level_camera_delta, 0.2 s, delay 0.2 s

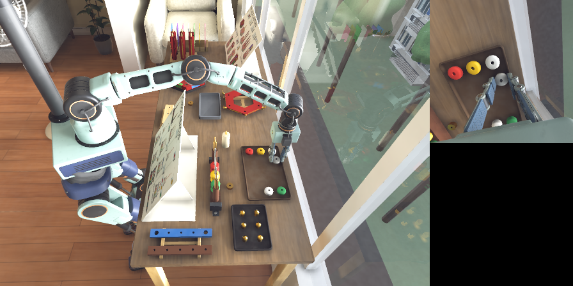R 279 886 699, 0 100 0, 100 0 3, 33. Base. Camera 921, 2 75 66, 100 -2 0

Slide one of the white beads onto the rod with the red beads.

R497462499500500500494 B500500500
